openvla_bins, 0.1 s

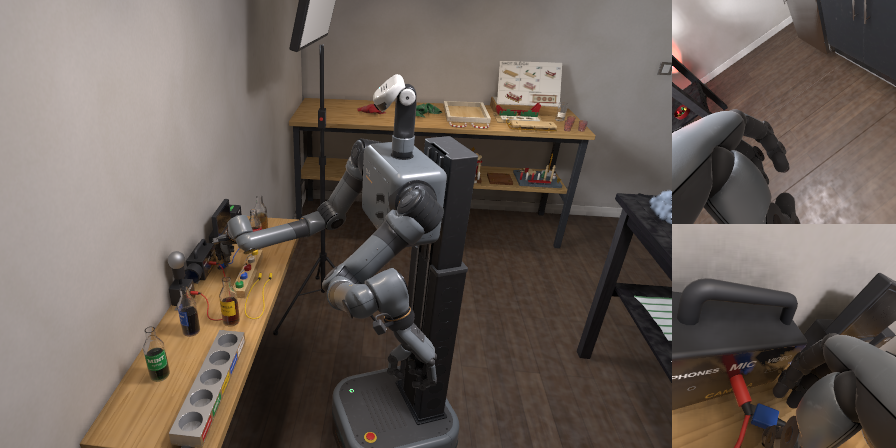R -427 135 1903, -11 88 47, -53 -45 72, 29, tips 17 24 124, 26 69 125, 6 70 125, -13 40 66. L 156 346 1095, -25 89 38, -95 -31 10, 10, tips 17 -28 108, 26 -65 109, 6 -44 75, -13 -41 67. Base. Camera 1084, 1 -87 -49

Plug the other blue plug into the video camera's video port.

128 129 129 132 132 125 76 128 128 128 128 128 128 128 128 128 128 128 128 128 128 128 128 128 128 26 128 128 128 128 128 128 128 128 128 128 128 128 128 128 128
